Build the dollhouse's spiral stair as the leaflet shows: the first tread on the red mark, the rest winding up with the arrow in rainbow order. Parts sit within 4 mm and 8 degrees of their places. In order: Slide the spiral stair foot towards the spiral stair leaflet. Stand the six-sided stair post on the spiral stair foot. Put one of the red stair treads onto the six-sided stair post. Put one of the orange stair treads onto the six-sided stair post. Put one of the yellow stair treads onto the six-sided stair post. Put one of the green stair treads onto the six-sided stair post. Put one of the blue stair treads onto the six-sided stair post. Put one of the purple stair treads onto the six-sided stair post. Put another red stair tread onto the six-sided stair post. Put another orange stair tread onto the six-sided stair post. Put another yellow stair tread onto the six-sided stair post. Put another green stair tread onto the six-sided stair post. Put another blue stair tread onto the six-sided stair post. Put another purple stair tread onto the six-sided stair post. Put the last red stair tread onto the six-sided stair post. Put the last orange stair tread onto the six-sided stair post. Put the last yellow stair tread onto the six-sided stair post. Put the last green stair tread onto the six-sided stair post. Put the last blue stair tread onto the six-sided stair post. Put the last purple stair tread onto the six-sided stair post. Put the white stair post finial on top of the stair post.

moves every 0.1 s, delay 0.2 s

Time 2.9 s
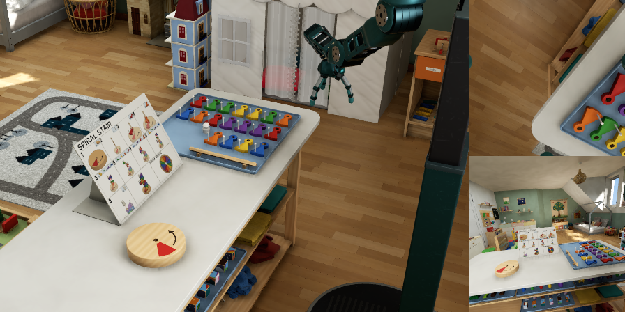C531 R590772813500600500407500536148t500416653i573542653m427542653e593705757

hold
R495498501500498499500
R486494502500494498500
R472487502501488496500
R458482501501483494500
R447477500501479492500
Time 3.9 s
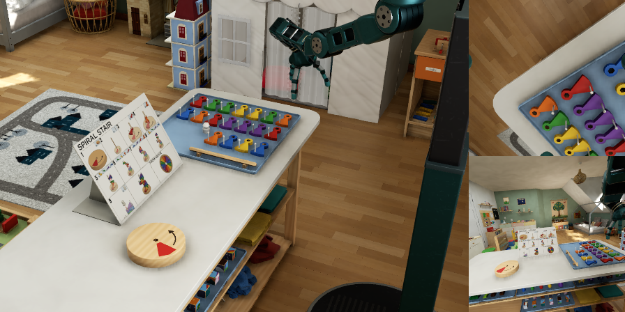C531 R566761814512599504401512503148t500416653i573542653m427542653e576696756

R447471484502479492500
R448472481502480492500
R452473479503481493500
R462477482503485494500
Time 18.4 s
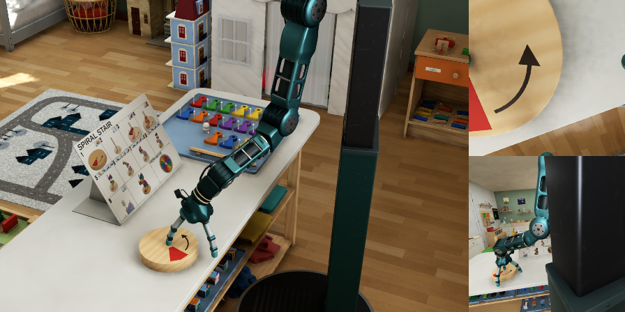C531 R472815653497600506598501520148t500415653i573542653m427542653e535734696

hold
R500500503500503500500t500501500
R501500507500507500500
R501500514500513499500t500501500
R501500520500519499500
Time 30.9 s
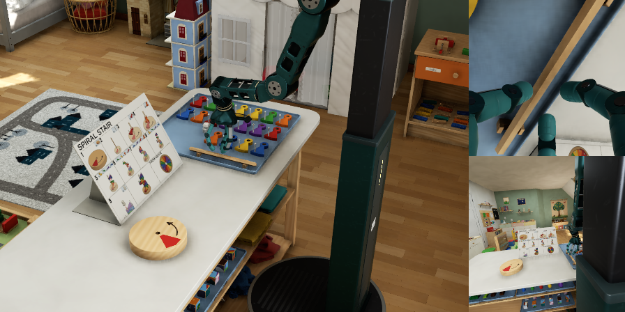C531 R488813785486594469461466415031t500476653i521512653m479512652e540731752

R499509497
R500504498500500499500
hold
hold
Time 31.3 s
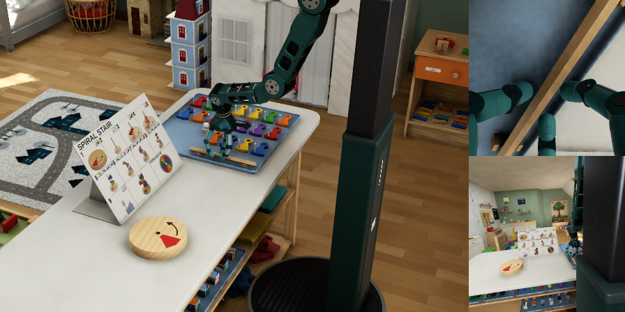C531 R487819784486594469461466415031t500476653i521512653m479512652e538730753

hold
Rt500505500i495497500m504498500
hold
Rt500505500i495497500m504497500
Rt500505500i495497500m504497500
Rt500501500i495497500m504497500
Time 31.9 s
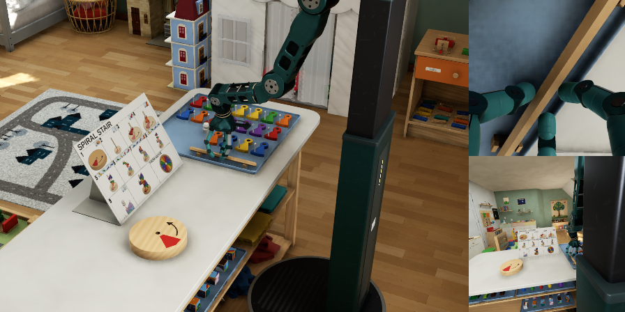C531 R487819784486594469461466415025t500479653i518510653m482511653e537730754

Ri499500500m505497500
Ri500500499m505497500
Rm506497499
Rm506496499
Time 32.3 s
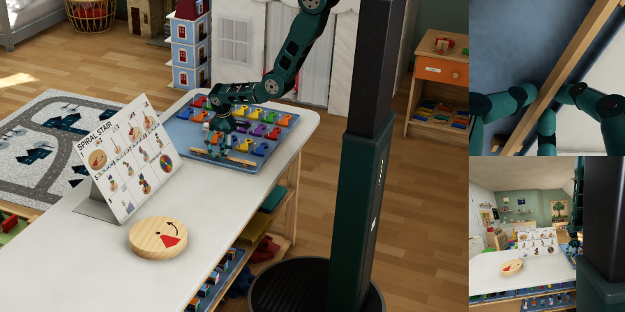C531 R487819784486594469461466415020t500480653i515509654m485509653e537730754

Rm507496499
hold
Rm507496499
R501501501t500505498i496497498m507496496
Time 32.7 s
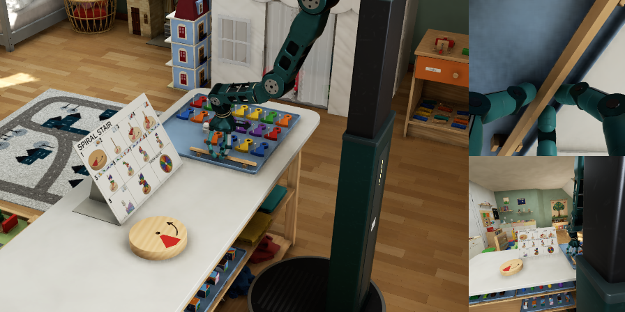C531 R487819784486594469461466415018t500479653i515509653m488507654e537730754

Rt500511496i489494495m513493492
Rt500516493i484491491m517490488
Rt500516492m517490488
Ri492495495
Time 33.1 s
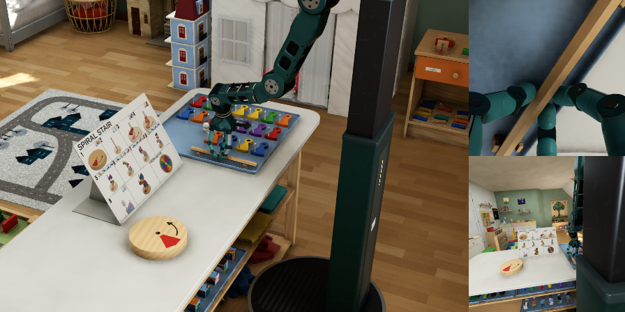C531 R487819784486594469461466415013t500479653i512507651m491505654e537730754

Ri491495494
R499498499t500516493
R499495500
R500492500
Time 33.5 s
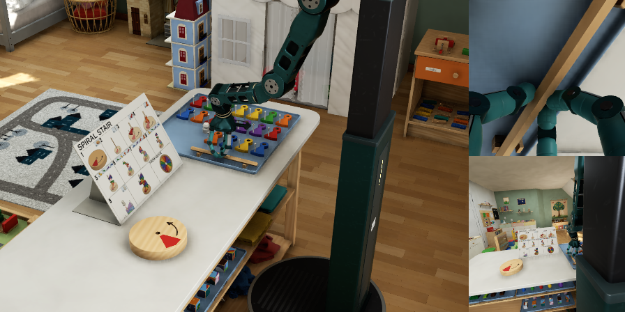C531 R487819784486594469461466415008t500479653i507504649m493504652e537730754

R501487500
R500484500
R500484500
R500486500
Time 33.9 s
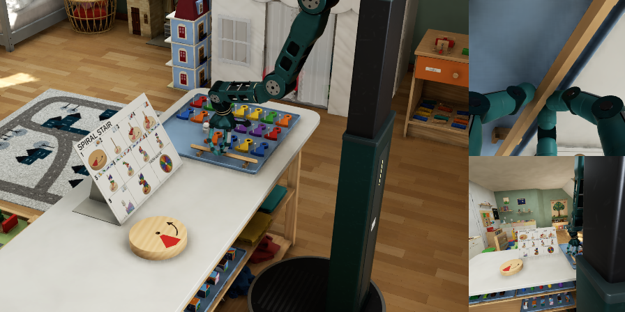C531 R487816784486594469461466415008t500479653i507504648m493504651e539731753

R500490500
R500495500
R500498500
hold
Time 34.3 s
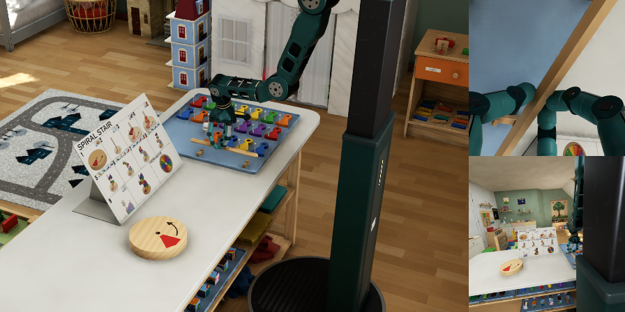C531 R487809784486594469461466415008t500479653i507504648m493504651e541731751

hold
R497496492497503501500
R492490481494508501500
R487482467490513502500
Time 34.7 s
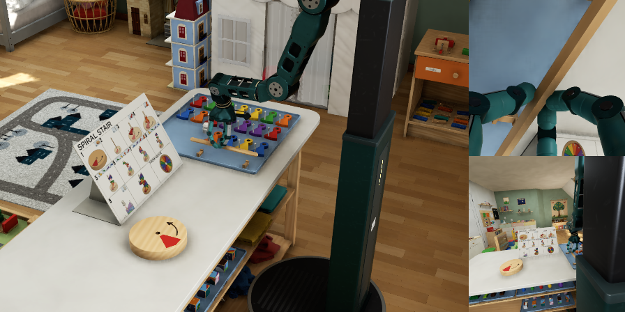C531 R487809784486594468460465415008t500479653i507504648m493504651e541731751

R482476455486517502500
R479472448482520501500
R478470445479520500500
R479469444478519499500
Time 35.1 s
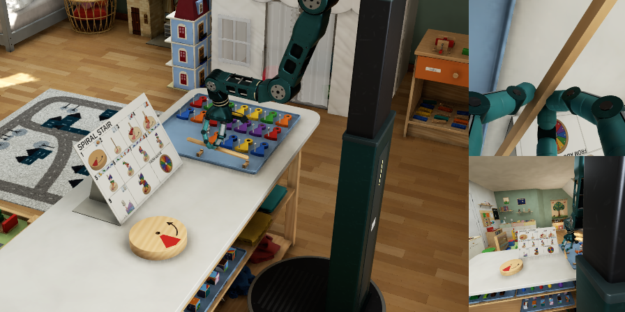C531 R480800767475587457445451433008t500479653i507504648m493504651e542732749

R479470444477518498500
R478470444476517497500
R478469444475516496500
R478469444474515495500
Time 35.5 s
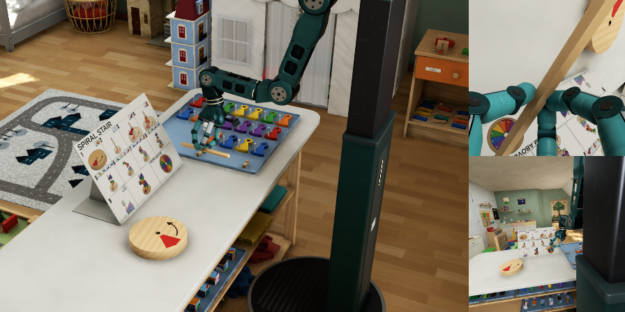C531 R471786742462571441429437469008t500479653i507504648m493504651e541732746

R478470444474514494500
R478470444474512492500
R478469444473511492500
R477469444473510491500
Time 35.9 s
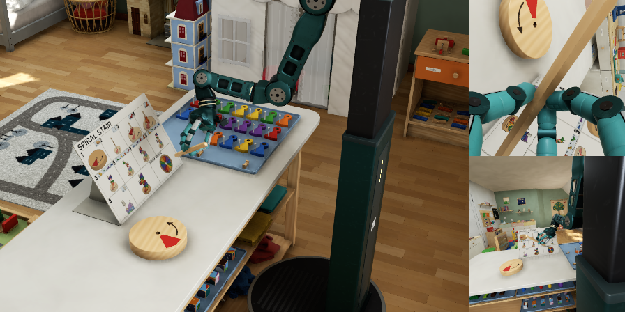C531 R461773717453551428421440510008t500479653i507504648m493504651e539732743

R477469443473509490500
R477469443472507490500
R478470444472506490500
R478471446473505490500
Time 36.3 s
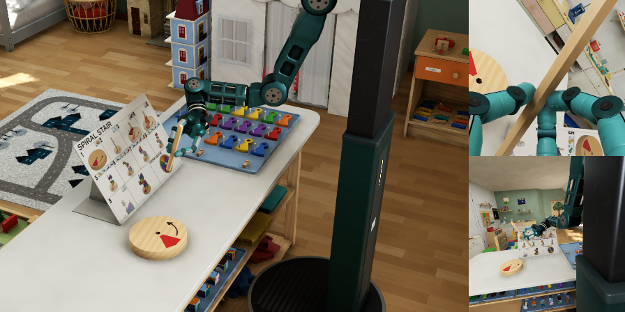C531 R453760695448531421417458538008t500479653i507504648m493504651e533730740

R480473451476504491500
R484480463482502492500
R490487476488501495500
R495493489494501498500
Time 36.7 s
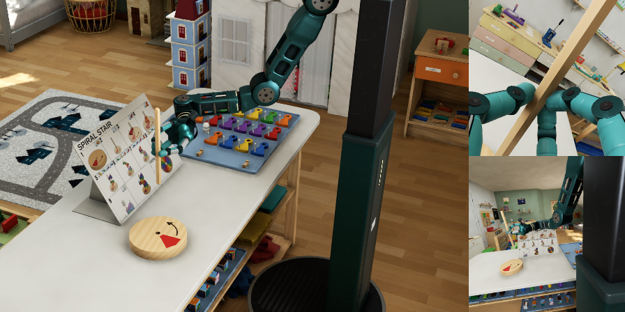C531 R443746670445506417417492555008t500479653i507504648m493504651e525727734

hold
hold
hold
hold
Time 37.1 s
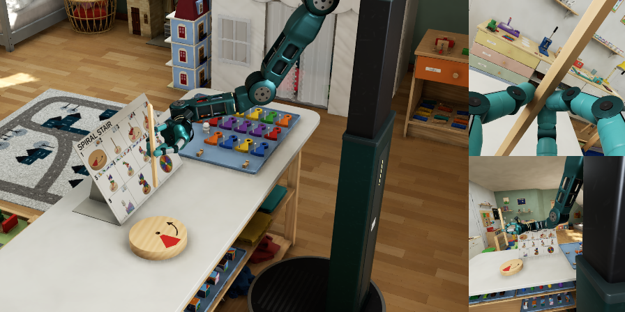C531 R441744665444501417417499556008t500479653i507504648m493504651e522725731

hold
R500502500
R500506500e500506500
R500512500e500513500
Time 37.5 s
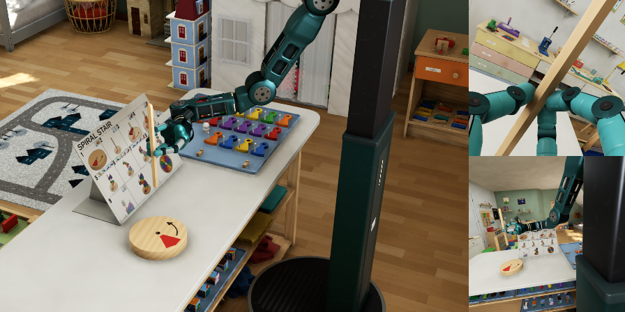C531 R441744665444501417417499556008t500479653i507504648m493504651e522725731

R500518500e500518500
R499523500e498519500
R499525500e498520500
R500524500e499521500
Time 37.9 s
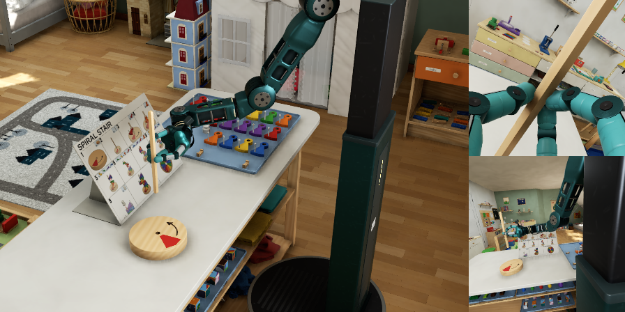C531 R441749665444501417417499556008t500479653i507504648m493504651e521729731

R500521500e500521500
R500519500e501521500
R500519500e501521500
R500520500e501521500
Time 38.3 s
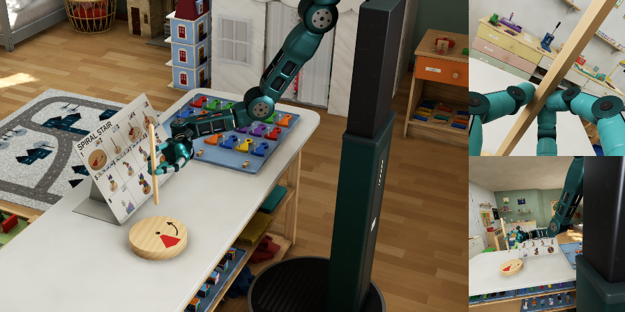C531 R441761665444501417417499556008t500479653i507504648m493504651e521738731

R500522500e500521500
R500522500e500521500
R500520500e500521500
R500520500e500521500
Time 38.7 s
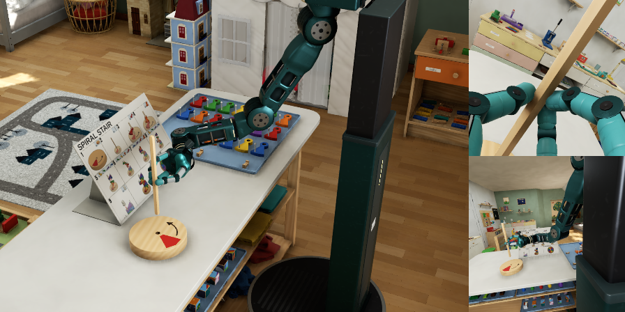C531 R441770665444501417417499556008t500479653i507504648m493504651e521748731

R500520500e501521500
R500518500e502522500
R500512501e503520500
R500506501e502511500
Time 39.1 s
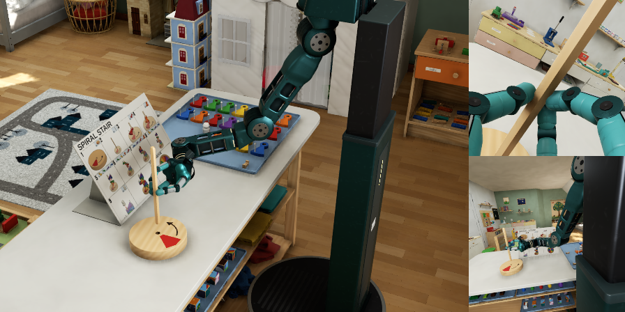C531 R441779665444501417417499556008t500479653i507504648m493504651e521757731

hold
hold
hold
R500504499500499499500
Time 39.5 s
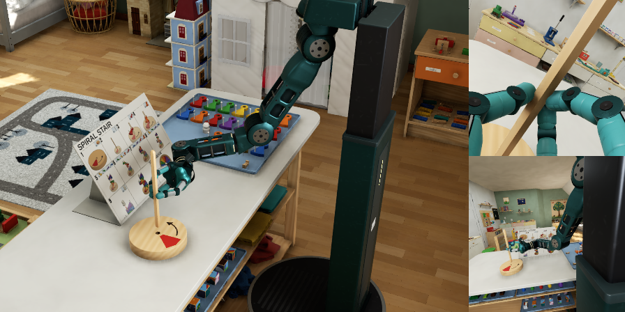C531 R441781666444501417417499556008t500479653i507504648m493504651e521762731

R500506499500497499500
R500506500500497500500
R499505500500498500500
R500505500
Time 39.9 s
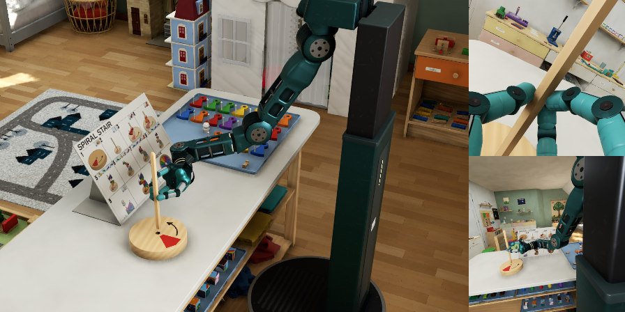C531 R441783665446501416416500554008t500479653i507504648m493504651e520761731

R500505500
R500506500
R500506500
R500506500
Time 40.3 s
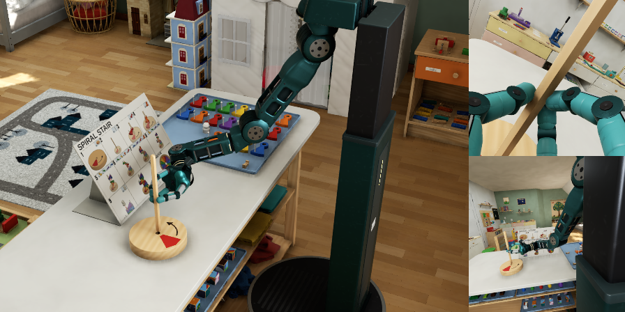C531 R441785665447501415415500553008t500479653i507504648m493504651e517760731

R500506500
R500506500
R500505500
R500505500
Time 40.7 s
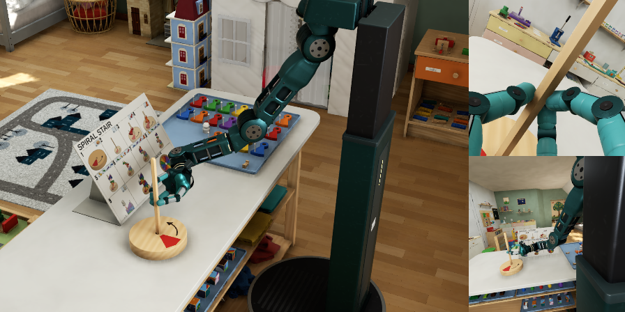C531 R441788665447501415415500553008t500479653i507504648m493504651e515759731

R500506500
R500506500
R500506500
R500506500
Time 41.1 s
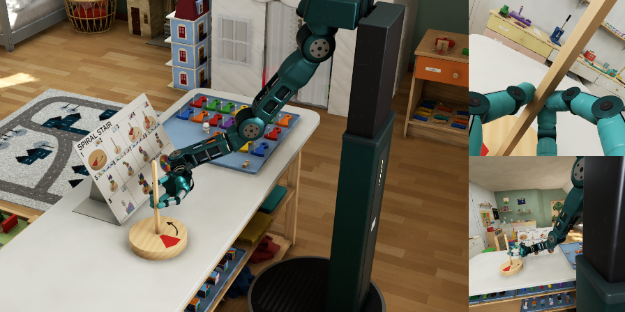C531 R441790665447501415415500553008t500479653i507504648m493504651e514757730

R500506500
R500505500
R500506500
R500506500
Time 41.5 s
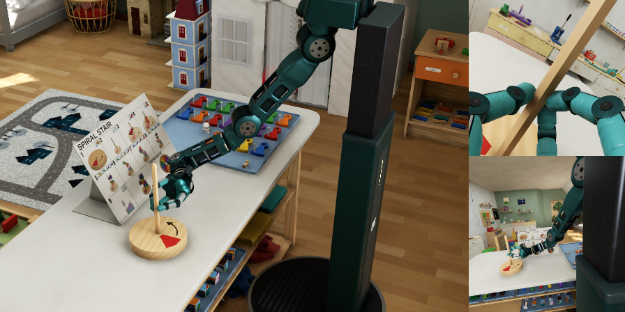C531 R441793665447501415415500553008t500479653i507504648m493504651e511755730

R500504500
hold
hold
hold
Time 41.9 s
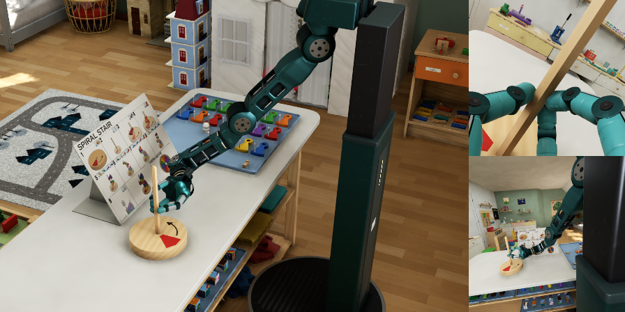C531 R441795665447501415415500553008t500479653i507504648m494504651e506751730

Rt500511495i497498498m508495494
Rt500501497i509505502m494504499
Rt500493499i517510504m483510501
Rt500492500i519511505m481511502
Rt500492500i514508503m482510502
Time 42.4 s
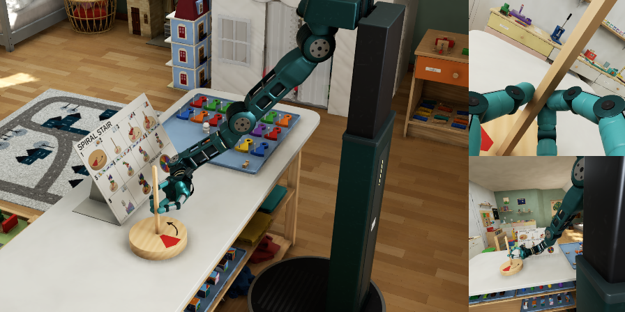C531 R441795665447501415415500553012t500477652i510506649m492505650e506751730

Rt500497500i506503501m492504501
Rm498501500
hold
Rt500501500m501499500
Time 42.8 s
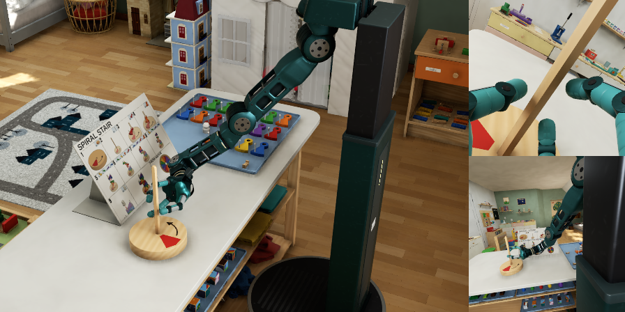C531 R441795665447502415415500553044t500470652i526515653m473515653e506751730

R500500501
R502499504
R505498509
R510496517
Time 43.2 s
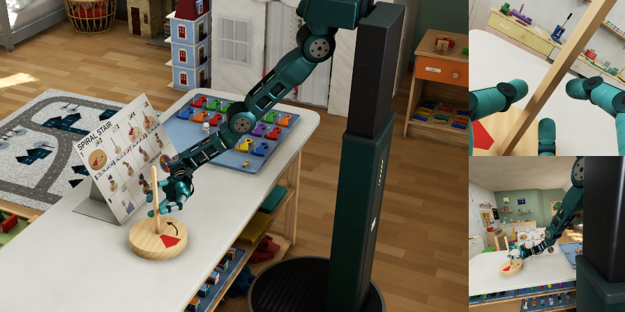C531 R441795665447502415415500553043t500471652i526515653m474515652e506751730

R514493523
R514493520
R510495514
R505498507
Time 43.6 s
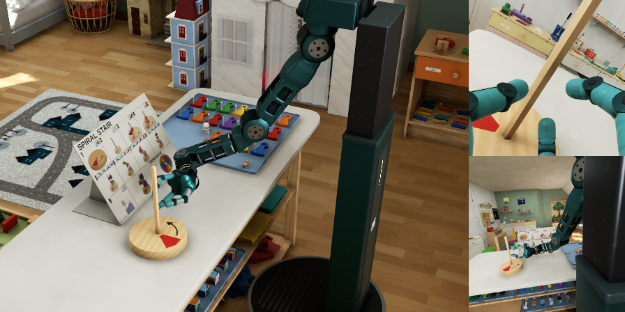C531 R445793673447502415415500553042t500471652i526515653m474515652e518760734

hold
hold
R495492505500501502500t500502500i498499500m502499500
R488484513500501504500t500507500i495497500m507496500
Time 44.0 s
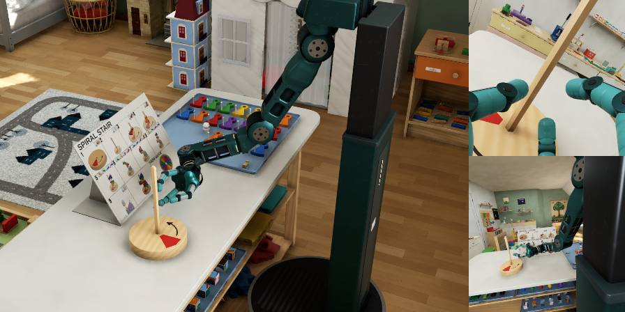C531 R447792676447502415415500553042t500471652i526515653m474515652e523763735

R480473523501501506500t500509500m504497500
R474463533502502508500t500505500i495497500m505497500
R473458540503503509500t500504500i495497500m505497500
R475457544504504510500t500501500i497499499m503499499
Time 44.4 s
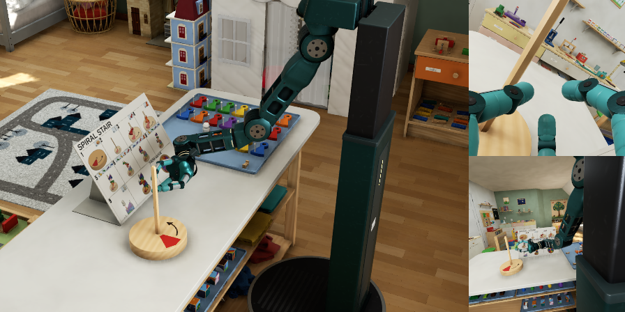C531 R441783683446499416416494554031t500478652i522512653m479512653e520762738

R478459547506504508500t500506498i493496497m507496497
R480462550507504506500t500501499i497498499m503498499
R482466554509505503500t500505498i492496497m507496497
R484469557511507499500t500498502i502501502m498501502
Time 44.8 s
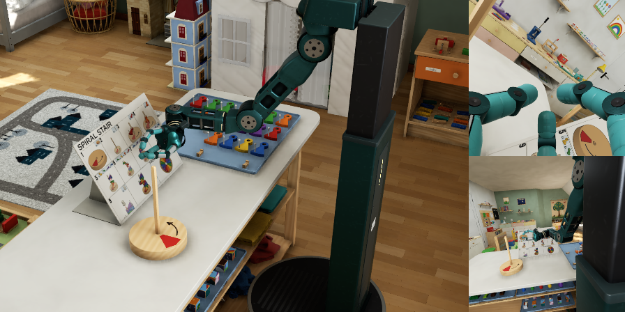C531 R431767700442498418420480557022t500481652i517510652m483510652e515758745

R487473559511509496500t500502500i498499499m502499499
R488477562511511494500t500497501i504502502m496502502
R489481563510513492500
R489483563509516490500t500498501
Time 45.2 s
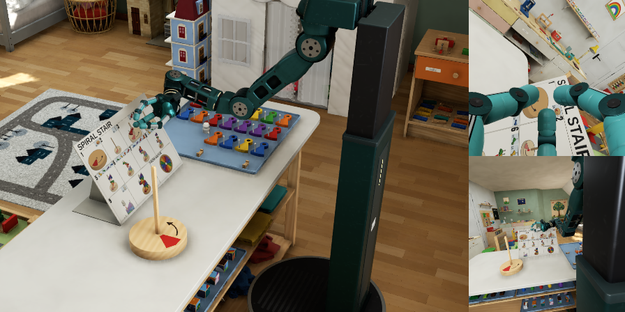C531 R423752729433512427427471562016t500483652i514508651m486508651e510752756

R491487563508518489500
R493488564507520487500
R497491565505522485500
R502494566504524484500
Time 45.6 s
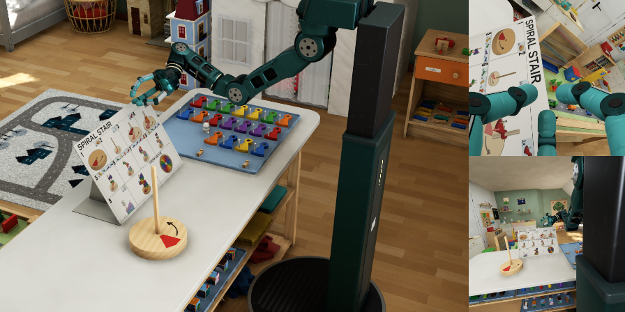C531 R419746758421532448439473575021t500481653i516509652m484509652e507744768

R508498565502525481500
R513501563500526479500
R519507561498528477500
R525512558495530475500
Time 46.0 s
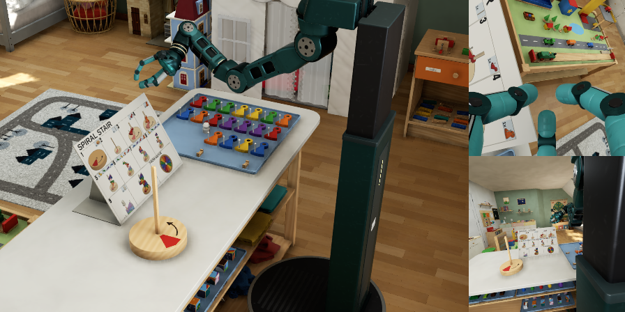C531 R420745787420556479463482591021t500481653i516509652m484509652e507738778

R532517552493532474500
R537522546492533473500
R542527537490533472500
R546530530488533472500
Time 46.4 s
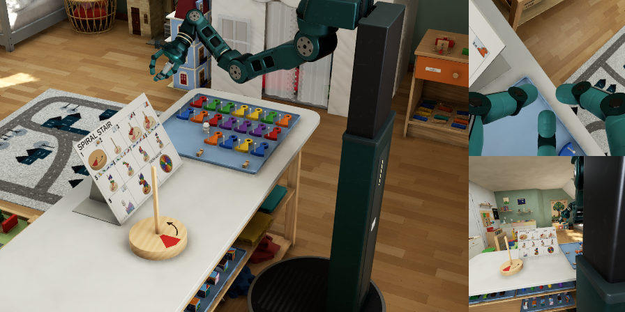C531 R431750810439579502498496600021t500481653i516510652m484509652e509732786

R545533526488535474500
R541536524489538477500
R534539526490542483500
R527541530492545489500
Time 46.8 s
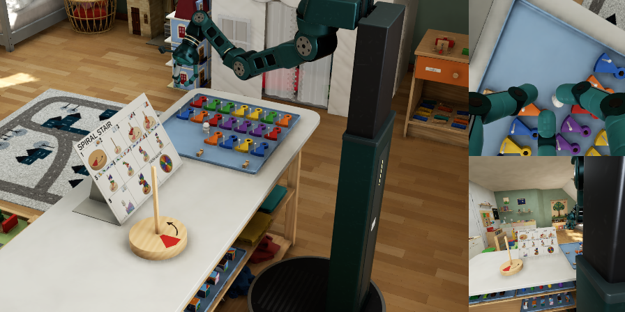C531 R451764825480598508548503588021t500481653i516510652m484509652e513731790

R524545533495546494500
R524548536498546497500
R523547536501542500500
R522546533502536502500
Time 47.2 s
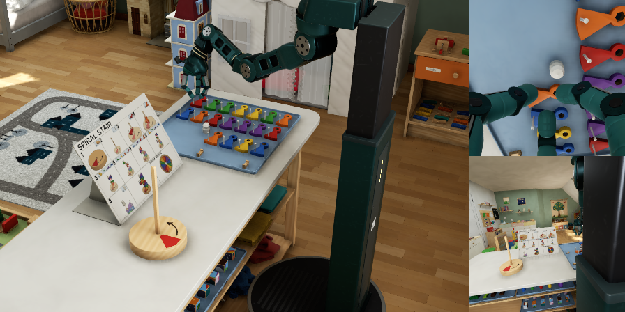C531 R465782837502600499592498539021t500481653i516510652m484509652e520735793

R517541523503525502500
R510533514503514501500
R504523506502506501500
R501513502
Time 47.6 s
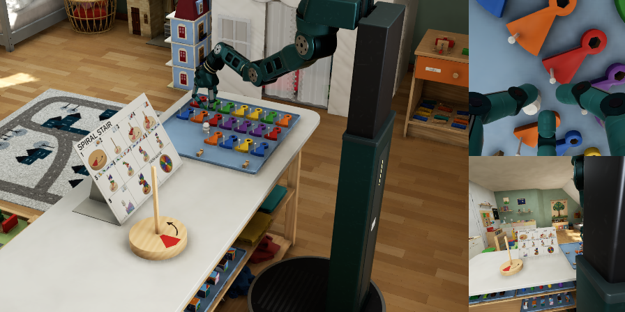C531 R475804851501600499599499485021t500481653i516510652m484509652e527739794

R500506500
R499502500501500500500
hold
hold
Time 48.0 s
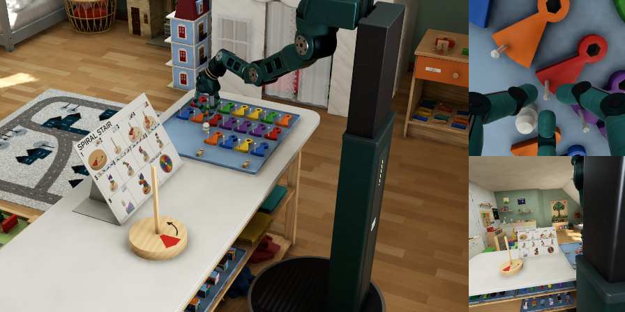C531 R476809852500600500598500482021t500481653i516510652m484509652e527739794

R500509500t500503500i498499500m502499500
R501517501t500505500i496498500m504498500
R501513501t500505500
R500505501t500505500i496498500m504498500
